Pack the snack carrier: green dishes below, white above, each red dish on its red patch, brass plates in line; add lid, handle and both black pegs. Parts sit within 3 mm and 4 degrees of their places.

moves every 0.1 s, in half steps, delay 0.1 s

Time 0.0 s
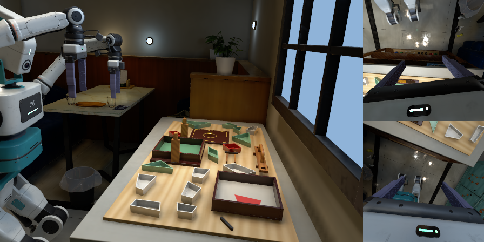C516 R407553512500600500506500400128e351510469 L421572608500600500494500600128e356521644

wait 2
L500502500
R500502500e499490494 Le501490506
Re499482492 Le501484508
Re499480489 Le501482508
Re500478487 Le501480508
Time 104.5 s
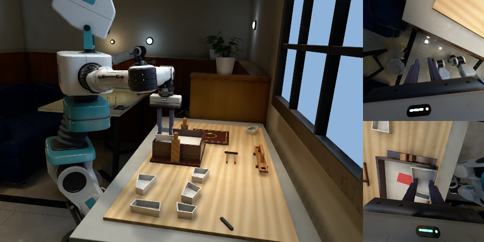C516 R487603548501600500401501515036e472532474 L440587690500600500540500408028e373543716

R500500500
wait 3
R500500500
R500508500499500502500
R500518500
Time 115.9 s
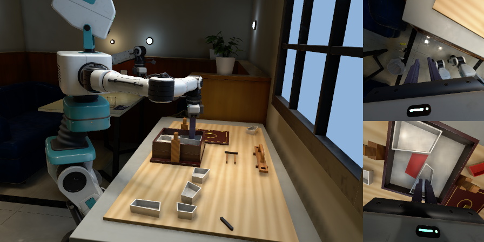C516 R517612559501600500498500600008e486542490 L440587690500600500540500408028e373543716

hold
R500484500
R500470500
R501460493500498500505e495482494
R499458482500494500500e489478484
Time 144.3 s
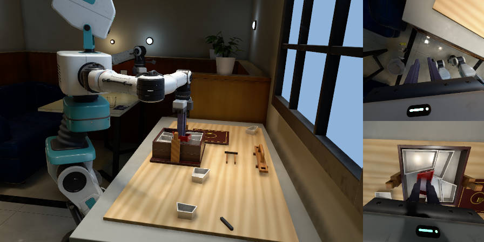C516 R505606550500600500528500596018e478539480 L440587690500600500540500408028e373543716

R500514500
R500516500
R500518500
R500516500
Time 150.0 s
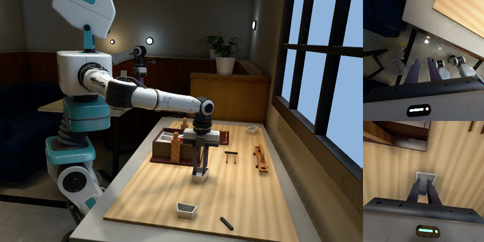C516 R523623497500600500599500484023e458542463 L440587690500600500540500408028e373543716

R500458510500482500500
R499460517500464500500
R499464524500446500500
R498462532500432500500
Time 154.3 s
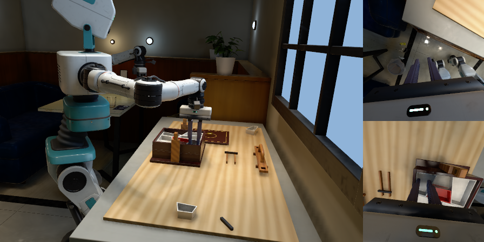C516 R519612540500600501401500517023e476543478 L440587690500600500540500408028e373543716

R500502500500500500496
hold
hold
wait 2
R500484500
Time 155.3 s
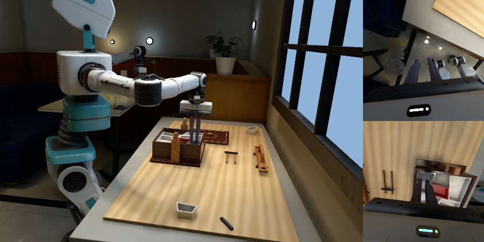C516 R519605540500600501402500518013e476542477 L440587690500600500540500408028e373543716

R494476449500522500486
R492492423500534500500
R492502400500544500500
R490510389499548502500
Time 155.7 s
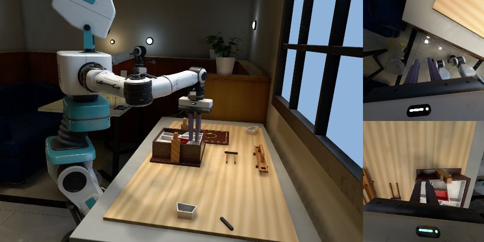C516 R517601526500600501407500538014e469541471 L440587690500600500540500408028e373543716

R490516383499550502500
R488520382500552500500
R488520382498550499500
R490518383497550500500e440500473
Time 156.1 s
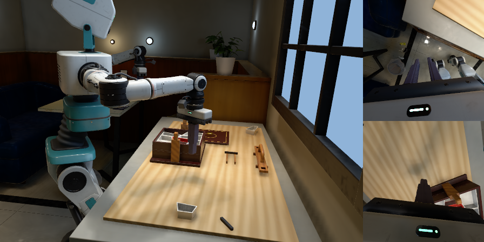C516 R515605500500600501429499570000e453540460 L440587690500600500540500408028e373543716

R490518383499552502500e448504480
R490518383500552500500e454504482
R490518383498550499500
R490520383497550500500
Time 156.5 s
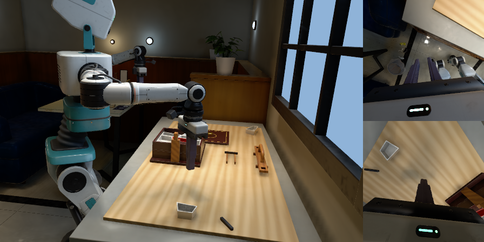C516 R512609474500600501461499592000e441540456 L440587690501600500540500408028e373543716

R490520383499550502500
R490516389500548500500
R490516399498544499500
R493516418497536500500
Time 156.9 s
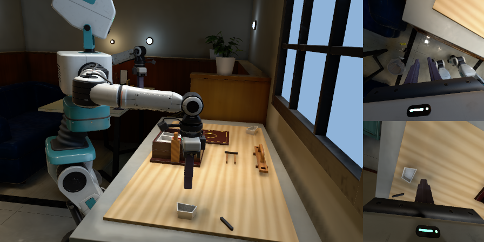C516 R510613449500600501498499600000e436539454 L440587690500600500540500408028e373543716

R495516441497526500500
R498518463498516499500e503506500
R499520479498508499500e503508500
R500512490498504499500
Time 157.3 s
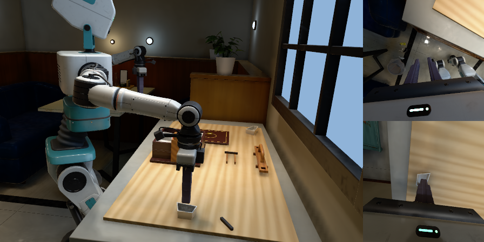C516 R509617438500600501516499599000e436539454 L440587690500600500540500408028e373543716

hold
hold
hold
hold
R498512499499500502500
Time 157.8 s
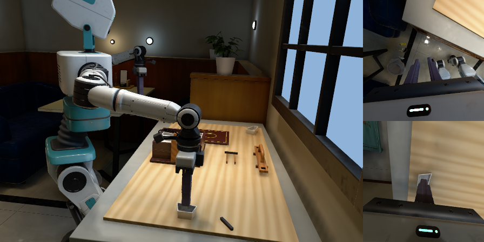C516 R509618437500600500517500599000e436540454 L440587690500600500540500408028e373543716

R498522499
R500526500
R500524500
R500520500
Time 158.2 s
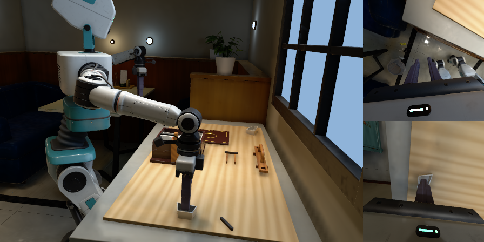C516 R509622437500600500517500599000e437540455 L440587690500600500540500408028e373543716

R500516500500500500523
R500510500
R500506500
hold
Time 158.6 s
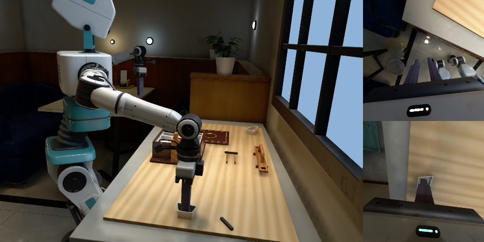C516 R509625437499600500517500599000e438540455 L440587690500600500540500408028e373543716

hold
hold
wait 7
R500486500
R500472503
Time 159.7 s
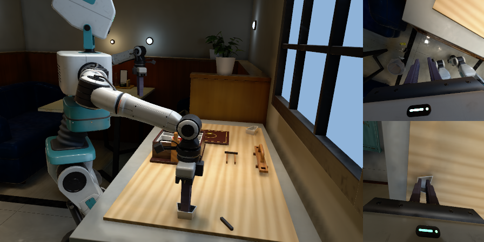C516 R509625437500600500517500599014e438540455 L440587690500600500540500408028e373543716

R500462513
R498460526
R497460553e481502495
R496460580
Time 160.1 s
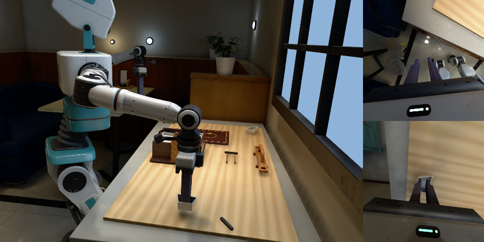C516 R509618440500600500517500599014e436539454 L440587690500600500540500408028e373543716

R494458602
R493458611
R493458613
R493458613e512504501
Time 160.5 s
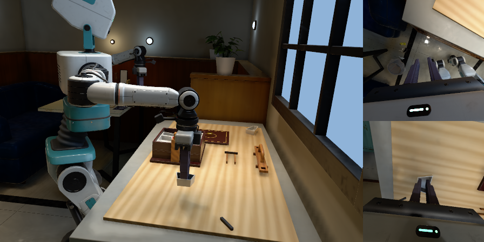C516 R507609460500600499517501599014e433538454 L440587690500600500540500408028e373543716

R493458613e526508505
R494458615e537506508
R494458615e544502512
R494456615503502500500e553502516
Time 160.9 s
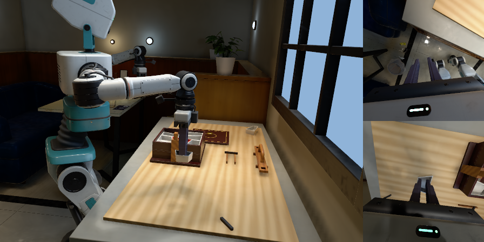C516 R506599485500600499517501599014e438539455 L440587690500600500540500408028e373543716

R493458613
R493460613
R493466613
R493476613
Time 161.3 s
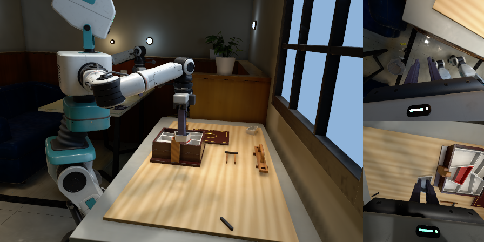C516 R504590510501600499518500598014e451540460 L440587690500600500540500408028e373543716

R493490603
R494508586
R496534560
R499556537
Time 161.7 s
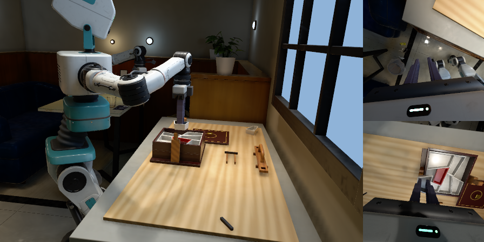C516 R503588533500600499518500598014e467540469 L440587690500600500540500408028e373543716

R500560520
R499552512
R499540504e498502496
R500526503e496498495
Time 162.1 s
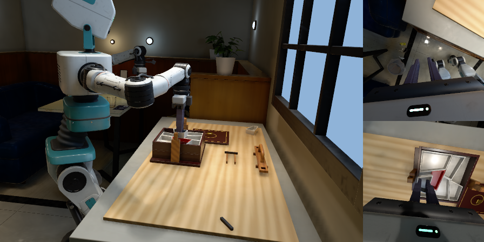C516 R503600538500600500518500598014e470542472 L440587690500600500540500408028e373543716

R500512500
hold
hold
hold
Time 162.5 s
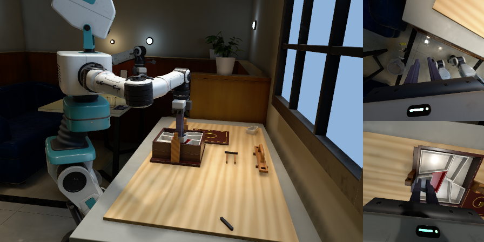C516 R503603538500600500518500598014e470542471 L440587690500600500540500408028e373543716

hold
R500508500
R500520500
R500524500
R500524500
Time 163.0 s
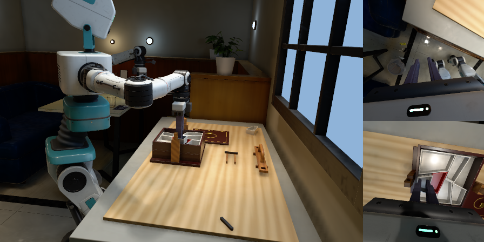C516 R503606539500600500518500598014e469542471 L440587690500600500540500408028e373543716

R500522500
R500520500
R500516500
R500512500502500501493
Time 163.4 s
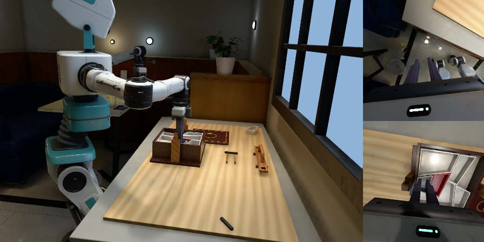C516 R503611539500600500518500598014e469543471 L440587690500600500540500408028e373543716

R500508500
R500506500
hold
hold
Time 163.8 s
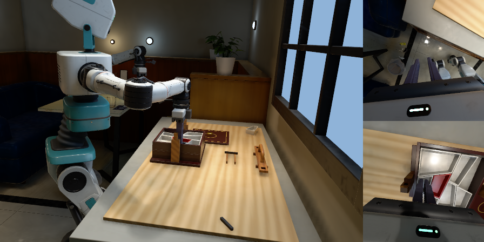C516 R503613539500600501518499598005e469543471 L440587690500600500540500408028e373543716

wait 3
R500484500500500500504
R500466500500500500504
R500452500500500500504
R500444500500500500504
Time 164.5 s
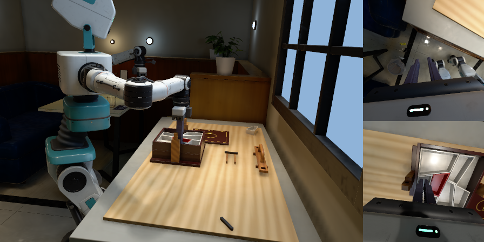C516 R503609539500600501518499598005e469543471 L440587690500600500540500408028e373543716

R500430500
R500420500
R500430500
R500450500
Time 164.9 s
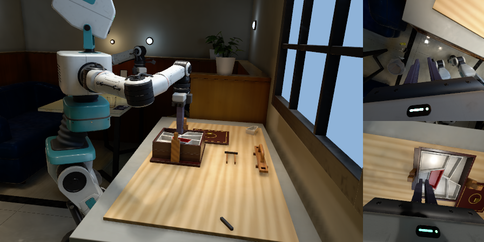C516 R503594538500600501518499598008e470541472 L440587690500600500540500408028e373543716

R500476500500500500503
R500494500500500500503
R500500500498500499503
R500500500500500500495
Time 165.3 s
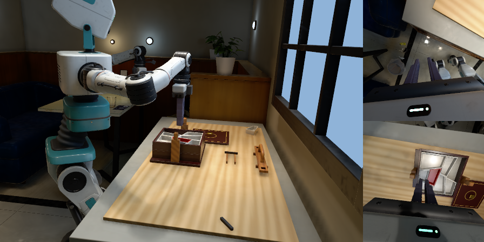C516 R503587538500600501518499598011e471540472 L440587690500600500540500408028e373543716

hold
hold
hold
B500500502
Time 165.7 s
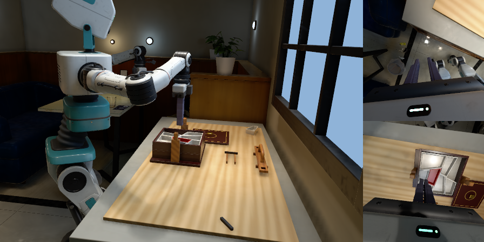C516 R503587539500600501518499598003e471540473 L440587690500600500540500408028e373543716

B500500509
B500500519
B500500529
R500500503 L499500502 B500500537
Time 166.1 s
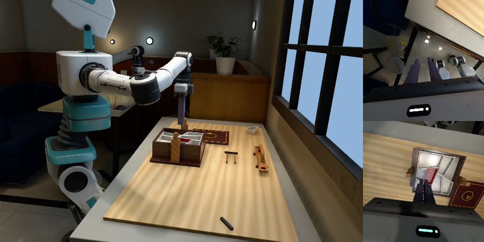C516 R504587543500600501514499599003e474540475 L436587692500600500543500410028e369543715

B500500546
B500500554
R499500502498498499500 L497500500 B500500561
B500500567
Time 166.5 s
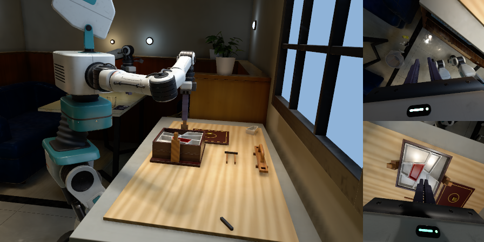C516 R508587562500600501499499600003e488540489 L418587699500600500556500417028e351543712

R500500503500500500500 B500500572
B500500575
R500500500 B500500577
B500500579
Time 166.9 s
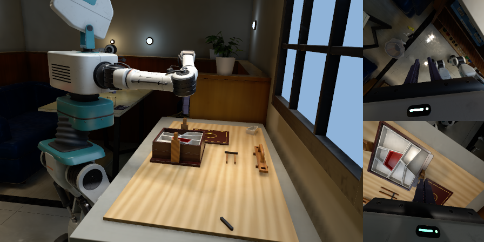C516 R509587591500600500476499597003e505540515 L390587704500600500573500432028e322543702

B500500579
B500500578
B500500575
B500500572
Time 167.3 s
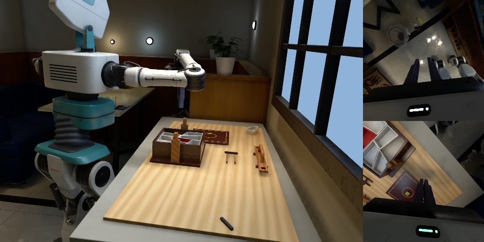C516 R502587622500600500453500588003e517540547 L360587702500600501588500452028e294543684

B500500567
B500500561
B500500554
B500500546
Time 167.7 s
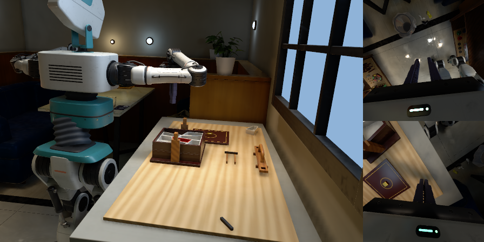C516 R491587645500600500437500577003e520540575 L335587696500600501595500470028e274543664

R501500498 L502500501 B500500538
B500500529
B500500520
B500500510
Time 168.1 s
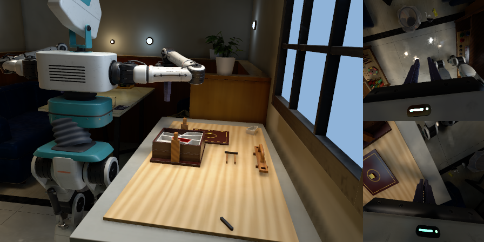C516 R483587656500600500429500570003e520540592 L323587690500600501598500481028e264543650

R501500498 L502500501 B505500502
B517500499
B532500500
B545500501
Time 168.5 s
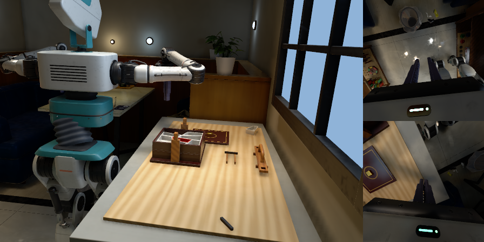C516 R483587661500600501428499569003e520540597 L323587694500600501598500482028e264543652

B553500501
B554500501
B550500500
B541500500
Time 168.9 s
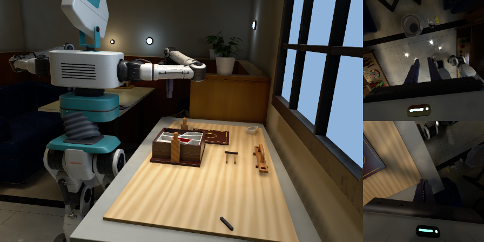C516 R486587685500600500428499569003e523540619 L326587717500600500598500482028e267543673

B528500500
B512500500
hold
hold
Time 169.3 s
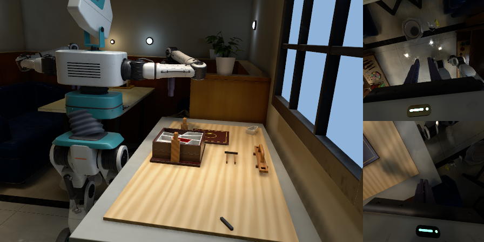C516 R487587695500600500428500569003e525540632 L327588728500600500598500482028e268543686

R515502494501500498495 B501500500
R533508490501500498500
R548512484501500498500
R560514475504500498500
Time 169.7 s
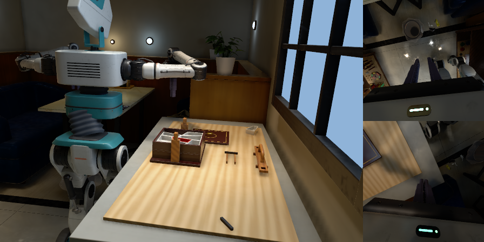C516 R492588693500600501428500569003e525540629 L327587727500600500598500482028e268543686

R580516469506498495500
R602522463506498492500
R613524459508498493500
R617524457508500493500
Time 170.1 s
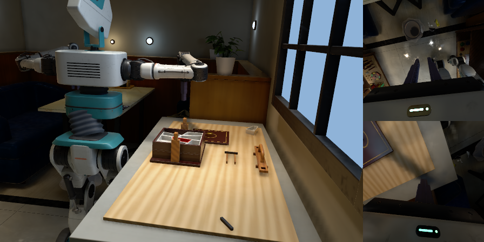C516 R511593686504600505427499568000e525539613 L327587727500600500598500482028e268543686

R618526455506500492500e483494424
R618526455506498492500e482498435
R617524457509498492500e482498445
R617524457509498492500e485498461
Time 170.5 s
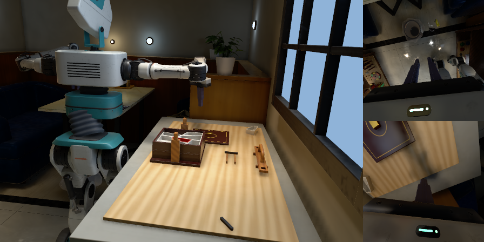C516 R538598676508599511427499568000e521538596 L327587727500600500598500482028e268543686

R617524457507498491500e488498470
R617524457506500492500e492500481
R617526457506500492500e498504493
R619526458507498491500
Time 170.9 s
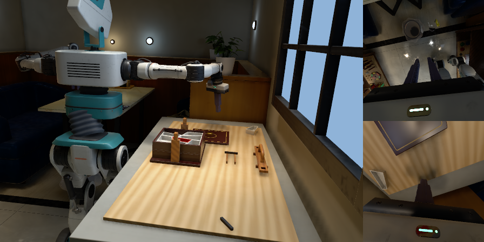C516 R564604666513598516426499567000e519538589 L327587727500600500598500482028e268543686

R619524458509498492500
R616524458508498493500
R613524461506500492500
R607524464506500492500
